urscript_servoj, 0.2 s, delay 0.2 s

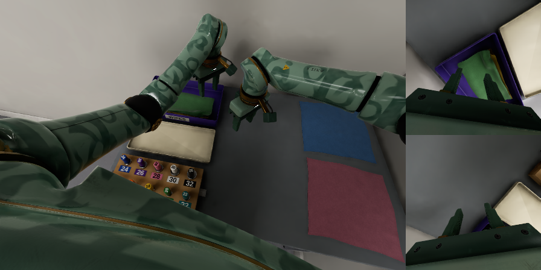R joints 89 2 -102 74 -122 91 -12, 477 34 111, 1 -1 -100, -85 52 -1, 50. L joints 53 6 -19 67 143 143 19, 575 196 109, -1 0 -100, -86 52 1, 50. Torso joints 357. Base. Camera 122 26 578, 48 20 -86, 39 -92 0
servoj([1.5449, 0.0330, -1.7806, 1.2921, -2.1249, 1.5929, -0.2104]) # right
rq_move(139) # right
servoj([0.9253, 0.1035, -0.3375, 1.1629, 2.4932, 2.4960, 0.3260]) # left
rq_move(138) # left
set_torso([0.357])
set_base([0.000, 0.000, 0.0000])

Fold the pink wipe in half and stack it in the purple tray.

servoj([1.5453, 0.0320, -1.7810, 1.2929, -2.1256, 1.5934, -0.2090]) # right
servoj([0.9235, 0.1051, -0.3375, 1.1671, 2.4934, 2.4972, 0.3257]) # left
set_base([-0.008, -0.010, -0.2502])
